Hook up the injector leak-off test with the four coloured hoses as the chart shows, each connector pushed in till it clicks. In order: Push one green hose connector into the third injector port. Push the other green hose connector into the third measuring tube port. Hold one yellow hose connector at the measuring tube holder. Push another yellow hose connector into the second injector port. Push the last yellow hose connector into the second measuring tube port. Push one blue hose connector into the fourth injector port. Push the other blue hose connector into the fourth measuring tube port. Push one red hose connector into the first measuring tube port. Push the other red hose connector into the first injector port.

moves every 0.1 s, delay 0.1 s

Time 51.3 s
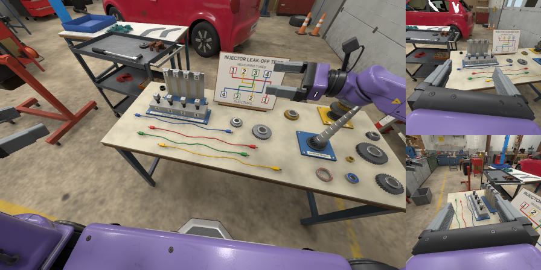C553 R552557349413515546543481588094e627543244 L397561309540523589589513457094e445503256

hold
B505500501
B517500505
B533500510
B547501514
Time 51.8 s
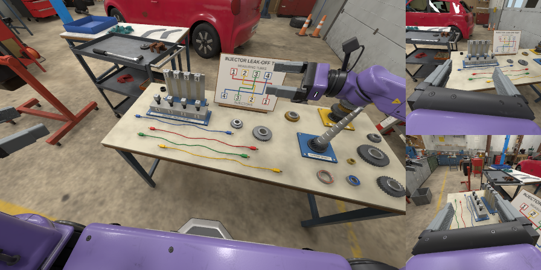C552 R552556349413515546543480588094e627543246 L397561309540522589589513457094e445503258

B555501516
B556501516
B551501514
B541500512
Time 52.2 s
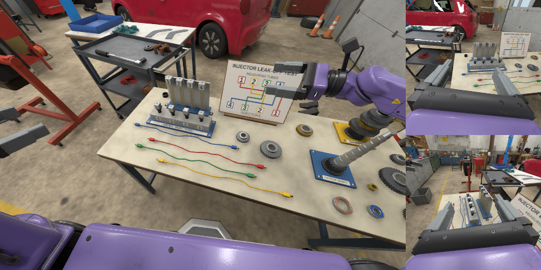C553 R552557349413515546543481588094e627543243 L397561308540523589589512457094e445503255

B526500506
hold
hold
hold
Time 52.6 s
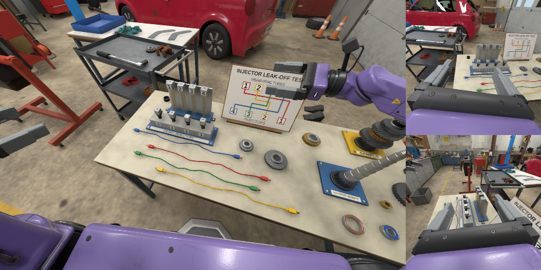C553 R552557349412515546543481588094e627543243 L397561308540523589589512457094e445503255

hold
hold
R500513516500506503500 L499518513495499502500e500505524
R500524526500512504500 L497534521490499505500e501511543
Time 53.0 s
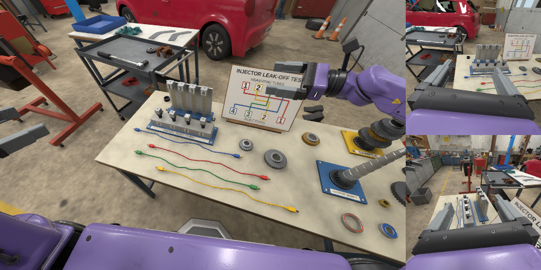C553 R552557350413515547544481588094e627543244 L397562309540524589589512457094e445503257

R501538535500518503500 L497553528484499508500e503519559
R504548539499521500500 L499563531482500511500e506525561
R507553535498522496500 L503569528481502513500e511530560
R511555527498522492500 L507569522482504515500e516535557
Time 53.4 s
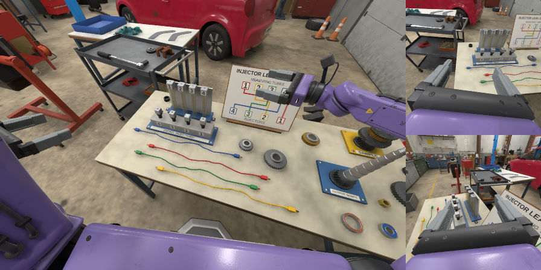C553 R553571361424514564562482577094e628549250 L397581318536543582588514454094e447510276

R513555517497521489500 L511567516483506517500e521538552
R515555510497520486491 L513565511484508517500e525540545
R515553502496518484500 L515562507485510518500e529540538
R514550494494516483482 L517560504486511518500e529536528
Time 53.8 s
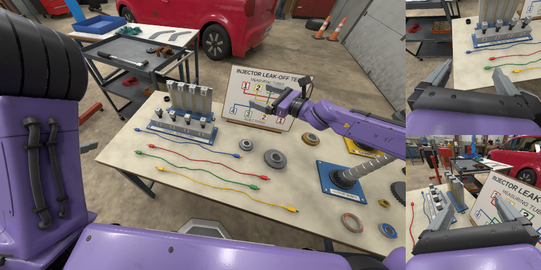C553 R558589366443525578574475562094e629555252 L400602323532564570580520444094e453522292

R510543485492514482500 L518555501487512518500e528528518
R506536479491512483500 L518549498488512516500e523517507
R502524482493508487500 L512533497491509512500e508497495
Le491478483
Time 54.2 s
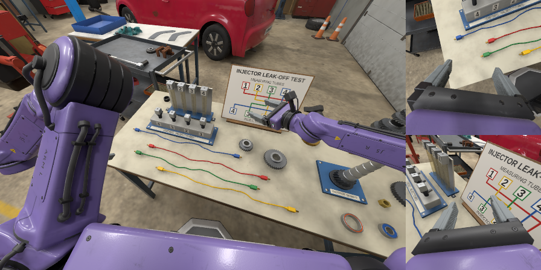C553 R560601362459539582577466554076e629553252 L406618324528577557569525432094e460529297

R500504496498502497500 Le476465474
R500501499 L501500500e468461468
Le463463465
Le460466462
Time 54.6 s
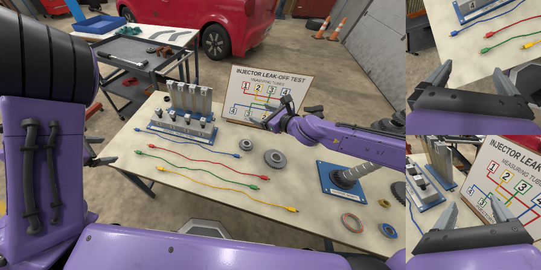C553 R560603360463543582577464553076e628551252 L406620323526580554566526430094e455521290

R498503495497501498491 L503501499499502502496e471474467
R494508484492502493500 L509505498496507507500e497487481
R490513472488503488487e482462502 L515507497493512512496e524499493
R487516465485503484500e473451504 L519506496491515516500e543506498
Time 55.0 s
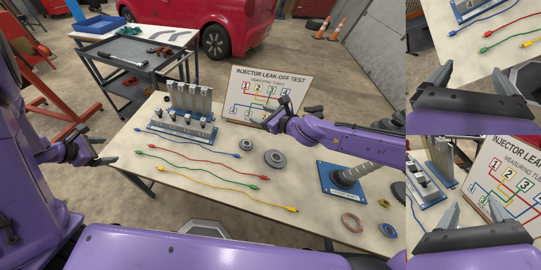C553 R559604356467550580576463554058e626544252 L409621323525583550560527425086e447512280

R485518461483502483492 L521504495491516517494e547506494
R482517460482501483500 L522501494492516517500e540502486
R483515465484500485500 L518500495493514514500e523495480
R488510477 L511500496496510509500e499488478
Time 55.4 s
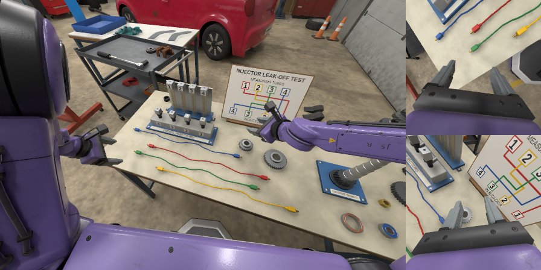C553 R553610344479569569570460560050e614528254 L415622321516591538540529413080e460513276

R494505489495500495500 L505500498498505504500e479484479
R499502496498500498492 L502500500499502501492e467483479
R496506491495500496500 L506500500498504504500e480488482
R490513480490499492494 L511500499497509509492e501494485
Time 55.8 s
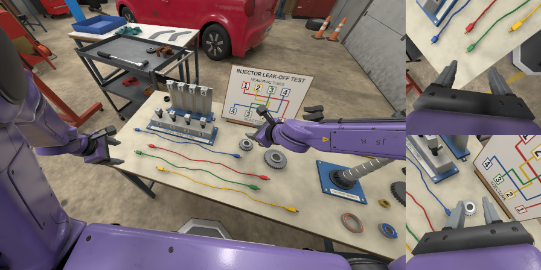C553 R552612340483574566568460562042e609524254 L417623321514593535535529411072e453508269

R485519472485497488500 L516500498495514513500e523501488
R485523468482496486500 L518500498495517515500e527503488
R488519475485497489500 L515500499496514512500e514500487
R493512484 Le493494488
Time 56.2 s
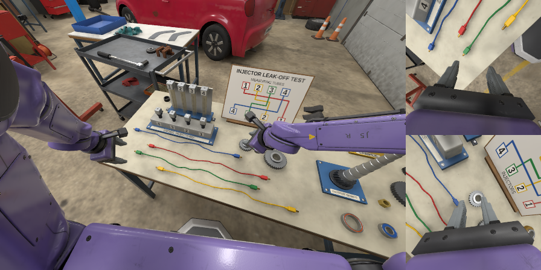C553 R547618331492585552560463571036e597517258 L422623320505596529515528405064e460508265

R497505493496499498500 L504500500499504503500e477491489
R499502497498499499494 L501500500499502501490e472491490
R497507492495498497500 L505500501498505504500e487495493
R495514483489497492491 L511501503497510509489e508501496
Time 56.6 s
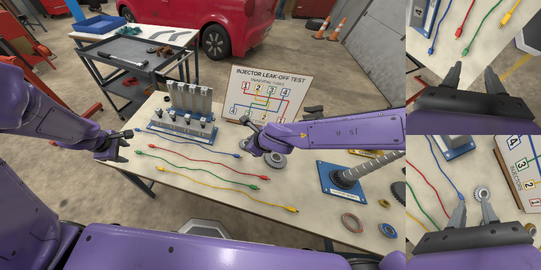C553 R546620329494588548558464573036e596516260 L424623321503596527510527404054e453505262

R494520473484495489500 L515501506496515514500e527506499
R495522469482494488500 L516502509496517516500e532508501
R497517474486495491500 L512501508497513513500e519505501
R499510484491497495500 Le500499499
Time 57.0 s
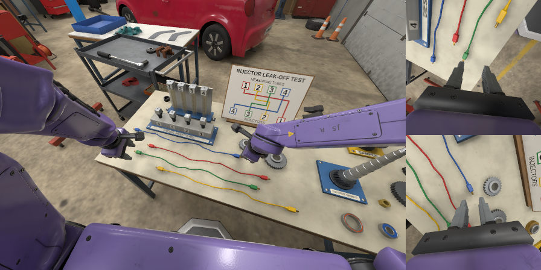C553 R545626320503595531550471582027e590516265 L428623323491597524490523403043e461507262

R499503493496499498500 Le485495498
R499501497 L500500501500501500489
R502505490495498496500 L502501506499504504500e496500503
R505511479489497493500 L505504512497509510500e516508509
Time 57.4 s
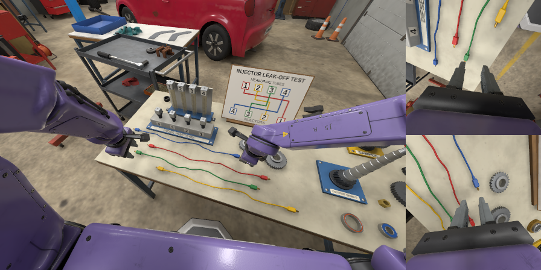C553 R545627318505596528548473584027e590517266 L429623324489597523486522403032e458506262

R506512478489496493500 L506504513497509511500e515507510
R504508485 Le501502507
R501503494497499498500 Le483495502
L500500500e474493500
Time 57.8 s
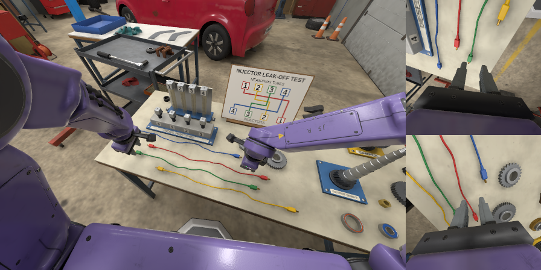C553 R546631312510598518544479587027e588517267 L430624327482596522477517404032e459507264

Le472493499
Le472494499
Le472495500
Le471496500
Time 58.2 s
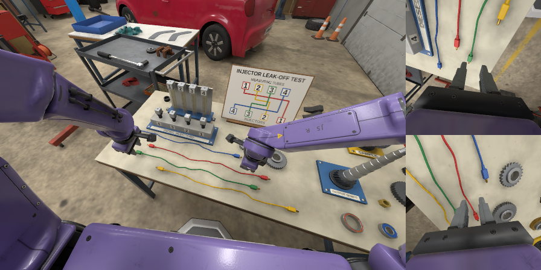C553 R546630312511598518544479587027e588517268 L430624327482596522477517404032e450505264

L500500500500501501494e471497501
R503503491496498497500 L498507507498503505500e489504514
R508508479490496493500 L497517518496506511500e515514532
R512512469484494490500 L491527524492506516500e531524547
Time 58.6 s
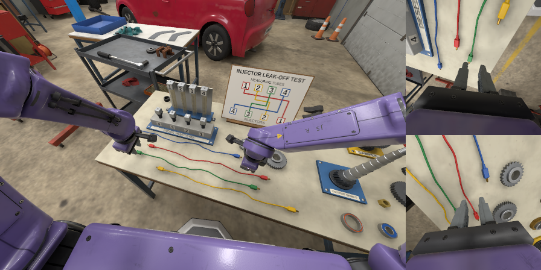C553 R547631310513598515542481589027e588517269 L430626329478595521473515405026e446506268

R515512464481492488500 L484532524490504517500
R514510464481492488500 L483526517491501513500
R511507465483493489500 L487515509
R507504473487495491500 L493505502498500503500
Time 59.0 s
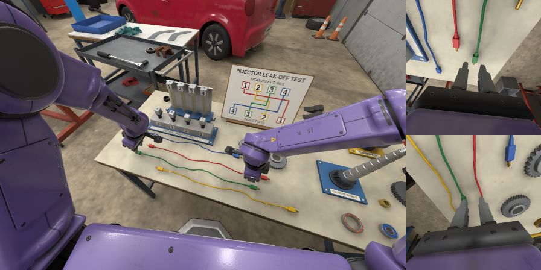C553 R551635298525597496532495595027e584518271 L425635335464593512469500405026e454514281

hold
hold
R501500499
hold
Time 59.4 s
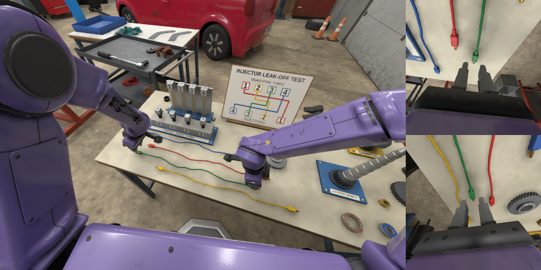C553 R552635295530595491530500595027e583519273 L425635335463592512469500405026e454515282

L500500500
R500502499 L500502500
R500508498 L500508499500499500500
R499516498500501500500 L500516498
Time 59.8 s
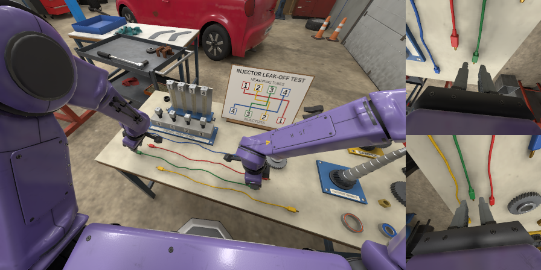C553 R552636295530595491530500595027e583519274 L425636335463592512469500405026e454515283

R499522499 L500522498500498500500
R499523500500501500500 L500524498
R500520499500501500500 L500521499
R500515499 L500516500
